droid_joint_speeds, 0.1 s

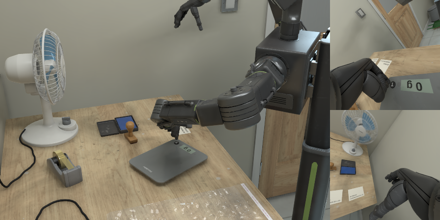R joints 158 7 -112 96 -59 72 -102, 407 61 365, 0 0 -100, 100 0 0, 81, tips 13 -10 103, 18 89 104, 3 90 105, -11 90 102, -24 88 86. L joints 44 102 -64 123 137 -48 -80, 335 312 43, 5 -16 -99, -26 95 -17, 0, tips 18 -37 68, 15 -39 104, 5 -37 63, -9 -34 56, -19 -33 50. Torso joints 693. Camera -217 1405 760, 43 -79 -45, -88 -47 -2

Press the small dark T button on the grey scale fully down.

[0.00, 0.00, 0.00, 0.00, 0.00, 0.00, 0.00, 0.00, 0.000, 0.000, 0.000, 0.000, 0.000, 0.000, 0.000, 0.000, 0.000, 0.000, 0.000, 0.000, 0.000, 0.000, 0.000, -0.03, -0.06, -0.02, -0.03, -0.04, 0.04, -0.01, 1.00, 0.000, 0.000, 0.000, 0.000, 0.000, 0.000, 0.000, 0.000, 0.000, 0.000, 0.000, 0.000, 0.000, 0.000, 0.000, 0.000]
